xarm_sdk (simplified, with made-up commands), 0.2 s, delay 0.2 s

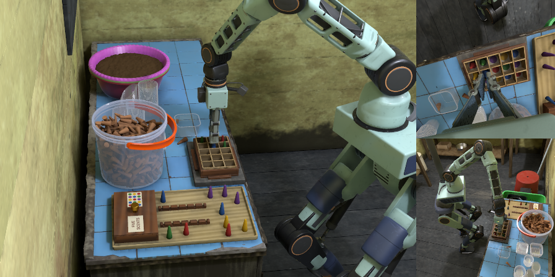R 343 -354 84, 0 1 -100, 37 93 1, 7. Base. Camera 1174 1014 1109, -43 -72 -54, -87 49 3
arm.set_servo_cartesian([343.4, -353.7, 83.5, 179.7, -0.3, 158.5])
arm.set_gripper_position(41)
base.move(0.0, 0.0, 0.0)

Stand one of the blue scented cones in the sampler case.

arm.set_servo_cartesian([343.4, -353.7, 72.0, 179.7, -0.2, 158.5])
arm.set_gripper_position(42)
base.move(-0.1, 0.1, 0.0)
